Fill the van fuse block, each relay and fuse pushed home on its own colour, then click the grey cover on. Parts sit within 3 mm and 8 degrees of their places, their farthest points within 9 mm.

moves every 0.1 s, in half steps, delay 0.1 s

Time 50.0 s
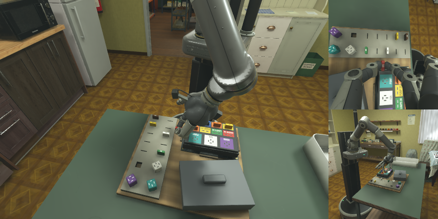C543 R516614348459589519526491596002t500485675i530609669m500511678r470608671e510486401

R606498508i500492505r500501499
R604498510i500492505
R606498508
R604498510502498499500
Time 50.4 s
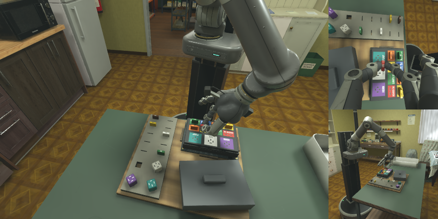C543 R539613349459589519526491596002t500485675i530600674m500511678r470604673e520486395

R596500509
R586506507e535518473
R565518506
R542528504
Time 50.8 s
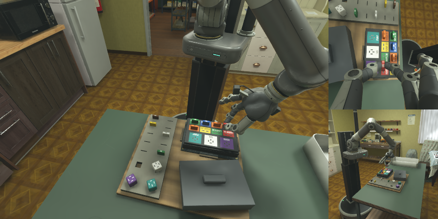C543 R560614351459589519525491596002t500485675i530598675m500511678r470603673e530489389

R520530502
R506526501
R499514498
R497506500
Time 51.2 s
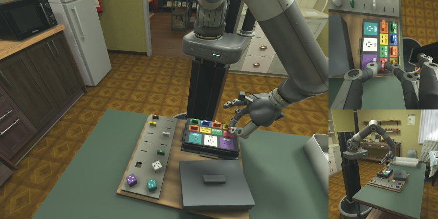C543 R564620352459589520525490596002t500485675i530598675m500511678r470603673e533493385

R498502501
hold
hold
R500502503
R499506506500502500500
